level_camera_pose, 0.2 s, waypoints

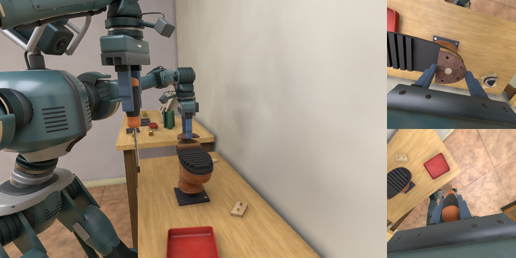R -122 61 493, 0 100 1, -20 1 -98, 27. L -32 231 918, 0 100 1, -21 -1 98, 69. Base. Camera 469, -1 23 97, 100 3 0
R469515373500600501480501402027 L492558480500600501479499598069 B500500500

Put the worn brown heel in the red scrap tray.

R469515373500600501480501402000 L492550478500600501482499598067
